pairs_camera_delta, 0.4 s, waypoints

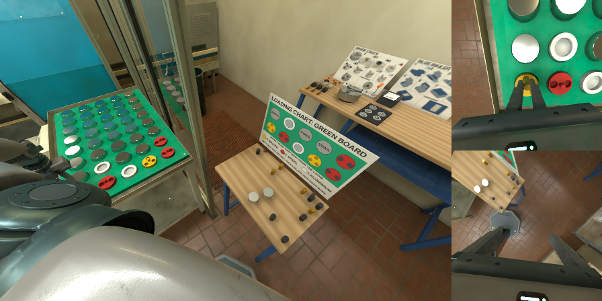R 445 160 229, 0 64 77, 91 33 -27, 128. L -716 169 743, 1 64 77, 73 -53 44, 19. Base. Head 25 50. Camera 763, 0 -64 -77

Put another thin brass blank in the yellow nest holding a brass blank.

R: position x=+0 y=+0 z=+0 | L: position x=+0 y=+4 z=+5 grip=-19 | base forward=+0 left=+0 turn_left=+0.0
